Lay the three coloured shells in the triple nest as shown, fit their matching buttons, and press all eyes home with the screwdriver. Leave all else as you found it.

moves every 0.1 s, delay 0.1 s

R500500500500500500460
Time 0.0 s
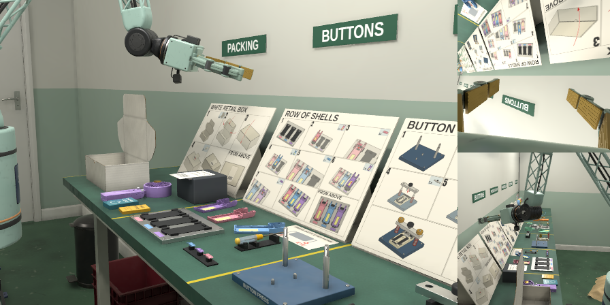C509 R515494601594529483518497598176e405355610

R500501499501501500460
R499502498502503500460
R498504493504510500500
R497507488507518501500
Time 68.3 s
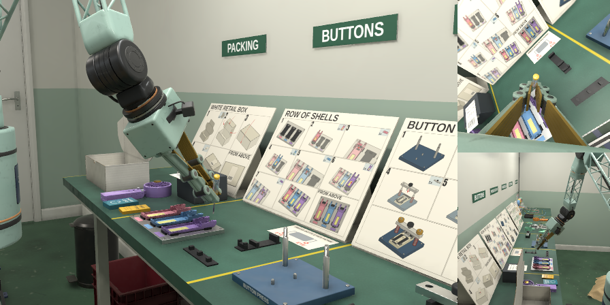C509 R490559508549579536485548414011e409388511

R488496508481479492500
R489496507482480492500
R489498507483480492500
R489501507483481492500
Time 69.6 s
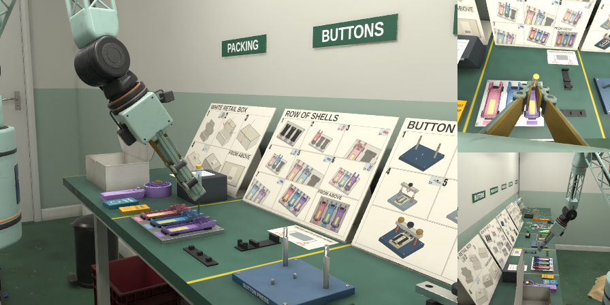C509 R481559513551582524541501409011e406378519

R500500500500500499500
hold
hold
R500502500
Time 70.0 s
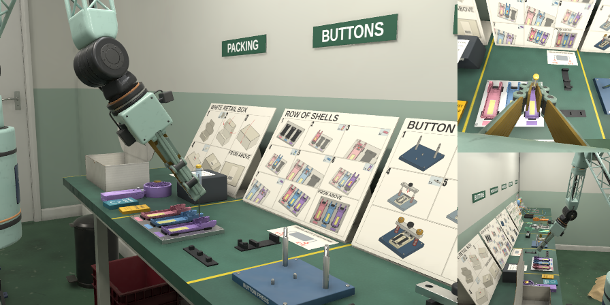C509 R481559513552582524541500409011e406379519

R500503500
R501505500
R500507500
R500508500501500500500
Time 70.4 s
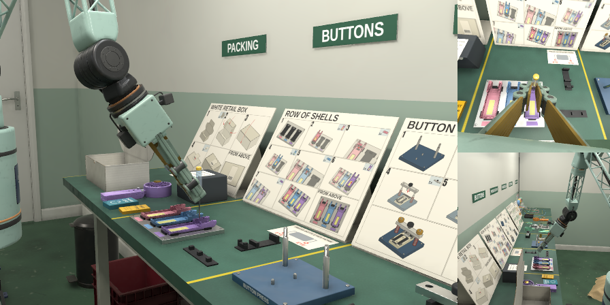C509 R481560513552582524541500409011e406380518

R500507500
R500505499
R500504500
R500503500
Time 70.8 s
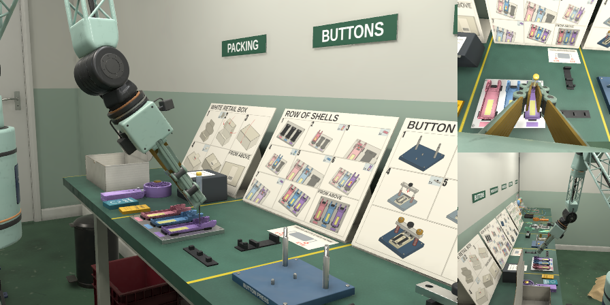C509 R481563513552582525541501409011e408382517

hold
R500502500
R500503500
hold
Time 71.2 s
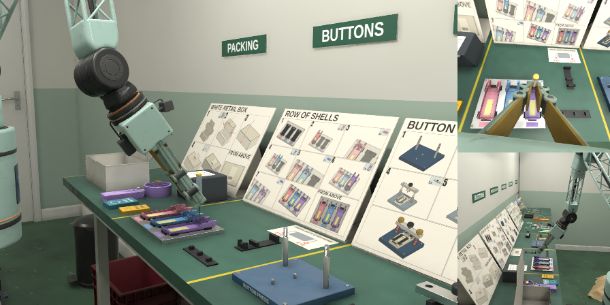C509 R481564513552582525541501409011e408383516

hold
R500497500
R500492500
R500489501
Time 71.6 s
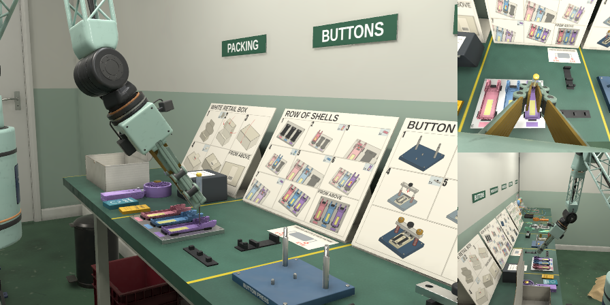C509 R481563513552582525541501409011e408383516

R499490502500499501500
R494494510500496500500
R489497518500493500500
R485500526500491500500
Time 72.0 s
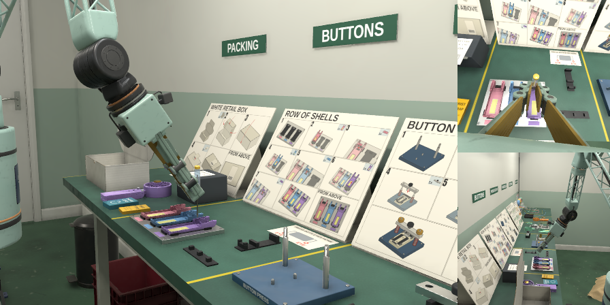C509 R480559516551582526544501410011e406379519

R483500529501490501500
R487500524501491500500
R492500515501493500500
R496503507
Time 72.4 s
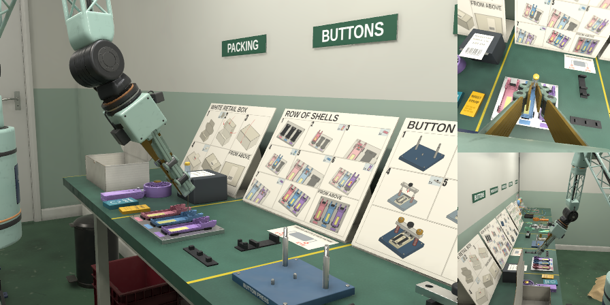C509 R474559526548582531555500416011e406377521

R499505502
R500507500
R500508500
R500507500
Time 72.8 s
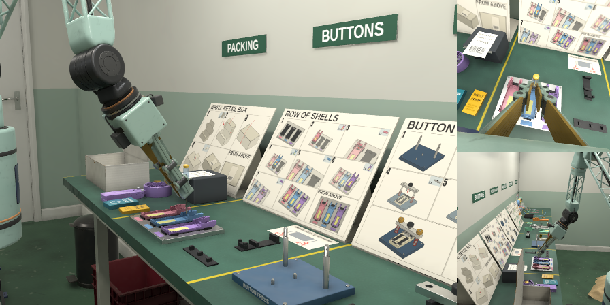C509 R473562527547582533557501418011e407379520

R500505500
R500504500
R500503500
R500503500
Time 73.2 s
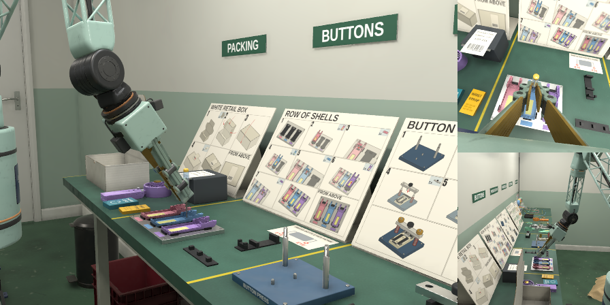C509 R473564527547582533557501418011e408381519

hold
R500503500
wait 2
R500498500
R500493500
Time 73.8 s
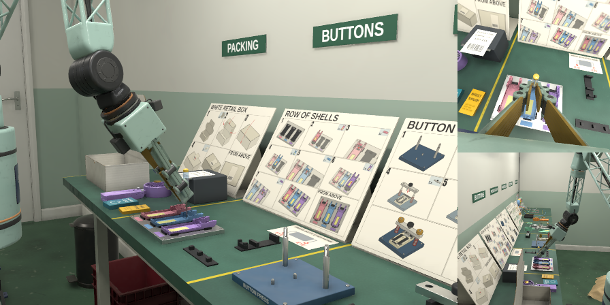C509 R473564527548581533557501418011e408381518

R501489501500500501500
R499489502500499501500
R495493509500494500500
R491497517500489500500
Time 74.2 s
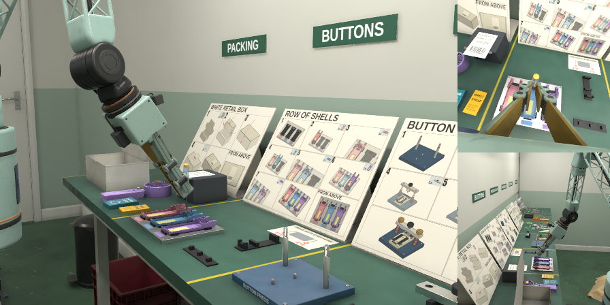C509 R473560527546582533557501418011e406378521

R487500525501484500500
R484500529501481500500
R486500523501484501500
R491501515501489501500
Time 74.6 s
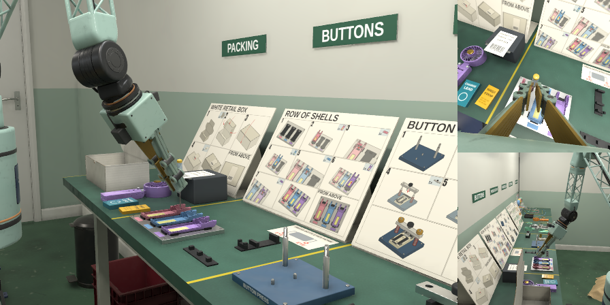C509 R468559537539582541573500431011e407377523

R497503507501494501500
R499504502
R500506500
R500508500
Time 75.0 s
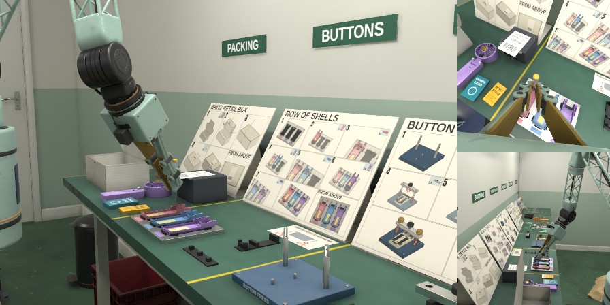C509 R465560541534582546579501439011e408378523

R500508500
R500506500
R500503500
R500503500
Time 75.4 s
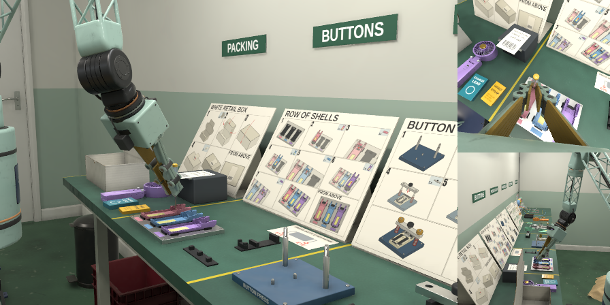C509 R465563541534582546579501439011e410381522

hold
R500503500
hold
hold
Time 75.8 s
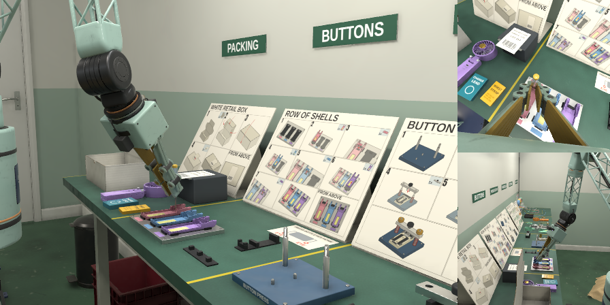C509 R465564541534582546579501439011e410381521

R500499501
R499496502
R495496504500500500500
R492498506
R495501505501500499500
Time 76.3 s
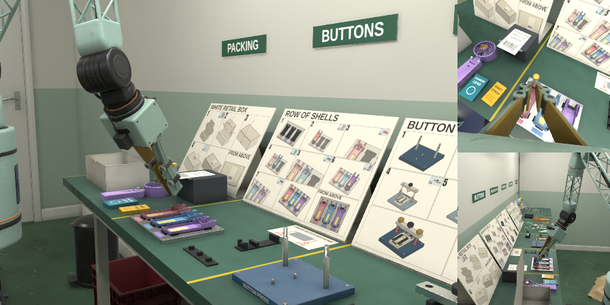C509 R464563542534582546579501439011e410380522

R498502502
R500503500
R500503500
R500503500
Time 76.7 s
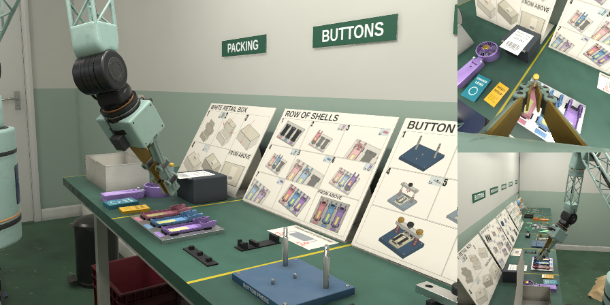C509 R463563543535582546579501439011e410380522

R500503500
hold
R500503499
hold
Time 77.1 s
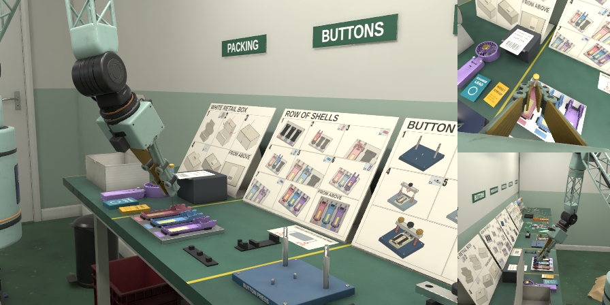C509 R463564543535581547579501439011e410381521

R500504500
hold
hold
R500500500
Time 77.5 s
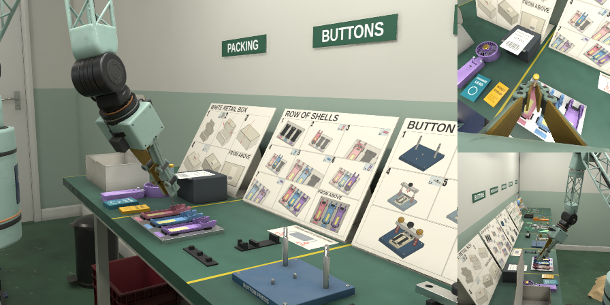C509 R463564543535581547579501439011e410381521

R501496499
R504496493
R507498488
R507500488
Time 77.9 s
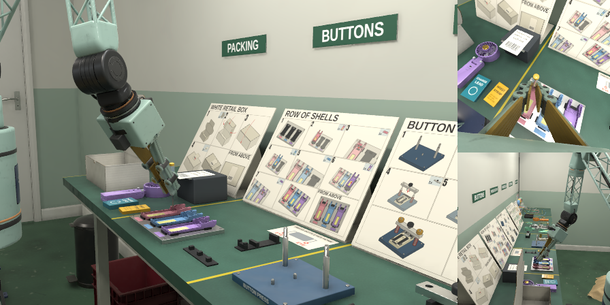C509 R464563542535582546579501439011e409380522

R505500491
R502500495
R501502499
R500503501
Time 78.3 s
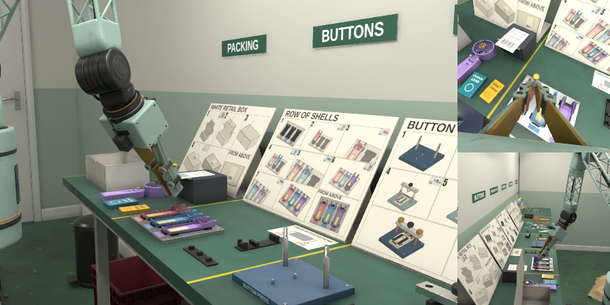C509 R466563538534581547579501439011e409381520

R500503500
R500502499
R500502500
R500503500
